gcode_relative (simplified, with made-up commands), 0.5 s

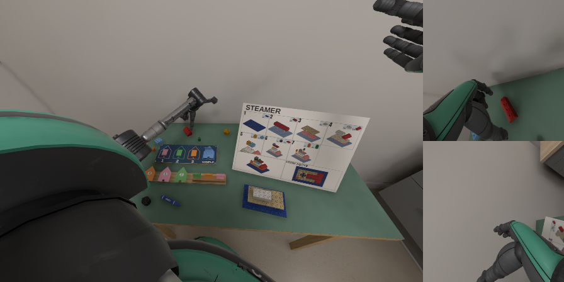R 553 -37 534, 58 80 15, 80 -53 -28, 96, tips 15 -12 123, 21 106 124, 4 106 125, -13 107 122, -28 104 102. L 517 510 76, -24 10 -97, -46 -89 2, 55, tips 15 1 125, 15 -95 125, 6 -43 74, -10 -40 66, -21 -39 59. Base. Head 34 44. Camera 97 46 578, 55 40 -73, 56 -83 -4

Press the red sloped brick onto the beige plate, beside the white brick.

T2 G91 G1 X4.4 Y4.9 Z-6.9 A0.8 B0.2 C2.5 S55.3
